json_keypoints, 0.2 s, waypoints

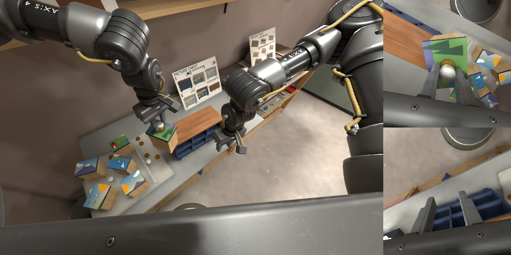R 374 -159 303, 0 0 -100, -34 94 0, 40. L 429 89 405, 0 -1 -100, -69 72 0, 26. Base. Camera 123 -5 795, 59 -5 -81, -8 -100 0
{"right": {"points": [374.1, -159.0, 423.1, 384.2, -187.5, 303.2, 364.2, -131.2, 303.0]}, "left": {"points": [429.2, 90.1, 525.3, 413.3, 106.0, 405.2, 445.3, 72.6, 405.4]}, "base": [0.0, 0.0, 0.000]}

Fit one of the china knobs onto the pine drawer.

{"right": {"points": [374.6, -159.9, 423.1, 384.7, -188.2, 303.2, 364.6, -132.0, 303.0]}, "left": {"points": [449.7, 70.5, 545.1, 439.4, 72.4, 425.2, 458.7, 67.1, 425.1]}}
